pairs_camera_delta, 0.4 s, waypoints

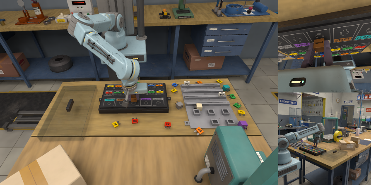R -39 27 822, 3 61 79, -100 6 -1, 25. Base. Camera 1485, -5 -75 -66

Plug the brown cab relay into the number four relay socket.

position x=-3 y=-3 z=+3 rotation rx=+0.8 ry=+12.9 rz=+11.3 grip=-10 | base forward=+0 left=+0 turn_left=+0.0
